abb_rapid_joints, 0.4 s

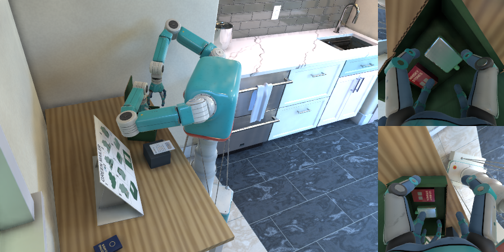R joints 112 36 -101 116 105 -61 -53, 346 -59 933, 0 0 -100, -83 56 0, 100, tips 0 -57 123, 57 0 123, 0 57 123, -57 0 124. L joints 71 36 -66 110 78 -95 7, 386 92 878, -1 0 -100, -20 98 1, 71, tips 0 57 123, 58 0 123, 0 -28 123, -50 0 123. Torso joints 420. Base. Camera -99 1305 1870, 13 -78 -62, -97 -22 7
T_ROB_R: MoveAbsJ [112.0,36.5,-101.4,115.6,104.6,-60.8,-52.6], vmax, fine, tool0;
T_ROB_R: g_MoveTo 100.1;
T_ROB_R: Set_thumb [0.0,-56.9,123.2];
T_ROB_R: Set_index [56.9,0.0,123.2];
T_ROB_R: Set_middle [0.0,56.6,123.2];
T_ROB_R: Set_ring [-57.0,0.0,123.6];
T_ROB_L: MoveAbsJ [70.7,35.6,-66.5,109.7,77.8,-94.8,6.8], vmax, fine, tool0;
T_ROB_L: g_MoveTo 71.2;
T_ROB_L: Set_thumb [0.0,56.5,123.1];
T_ROB_L: Set_index [58.1,0.0,123.0];
T_ROB_L: Set_middle [0.0,-28.1,122.9];
T_ROB_L: Set_ring [-50.1,0.0,123.2];
Set_torso [420.3];
Set_base [0.0,0.0,0.0];

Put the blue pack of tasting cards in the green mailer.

T_ROB_R: g_MoveTo 100.6;
T_ROB_R: Set_thumb [0.0,-57.5,123.1];
T_ROB_R: Set_index [57.4,0.0,123.1];
T_ROB_R: Set_middle [0.0,57.3,123.1];
T_ROB_R: Set_ring [-57.7,0.0,123.4];
T_ROB_L: MoveAbsJ [71.5,36.3,-65.5,110.6,79.3,-95.8,7.3], vmax, fine, tool0;
T_ROB_L: g_MoveTo 88.0;
T_ROB_L: Set_thumb [0.0,54.4,123.1];
T_ROB_L: Set_index [55.4,0.0,123.0];
T_ROB_L: Set_middle [0.0,-52.1,123.5];
T_ROB_L: Set_ring [-55.1,0.0,123.2];
